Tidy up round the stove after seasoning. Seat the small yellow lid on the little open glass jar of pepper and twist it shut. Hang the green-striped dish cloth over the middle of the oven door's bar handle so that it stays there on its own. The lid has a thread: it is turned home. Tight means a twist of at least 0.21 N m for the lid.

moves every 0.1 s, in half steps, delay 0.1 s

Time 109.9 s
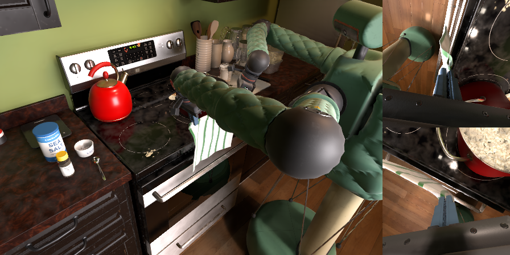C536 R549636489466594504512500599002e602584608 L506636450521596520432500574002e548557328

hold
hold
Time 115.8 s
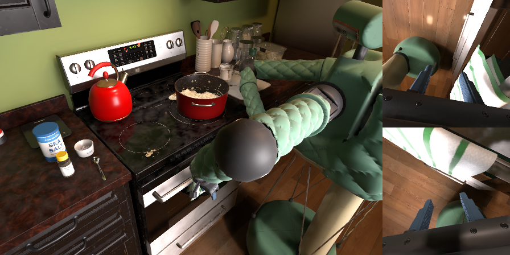C536 R569715472466594504513500599058e590632592 L523715427522596520432500574058e532563336

R549416535 L465416454500500500500
R546422538 L463420458
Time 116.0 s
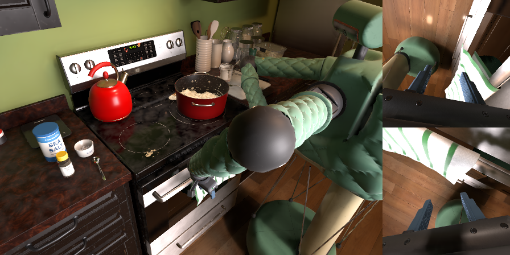C536 R574706475466594504513500599058e592626597 L519706423521596520432499573058e540555335

R539436534 L468434467
R526456523 L474454477
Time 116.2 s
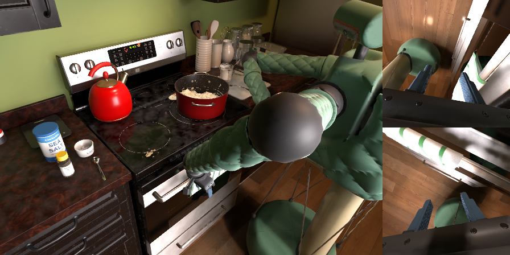C536 R578699479466594504513500599058e594622601 L515699418521596520432500573058e546551333

R516472513 L485472485
R509486505 L495486493
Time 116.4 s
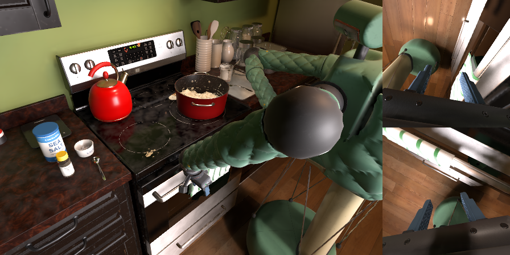C536 R581695481466594504513500599058e595621602 L513694416521596520432500573058e548550332

hold
hold
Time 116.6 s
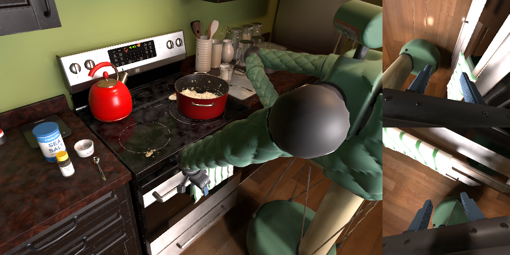C536 R581694482467594504513500599058e595620603 L512694416522596520432500573058e549549332

hold
hold
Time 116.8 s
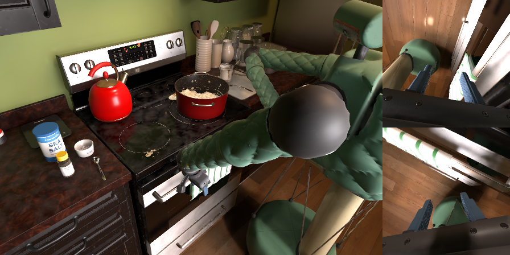C536 R581694482467594504513500599058e595620603 L512694416522596520432500573058e549549332

hold
hold
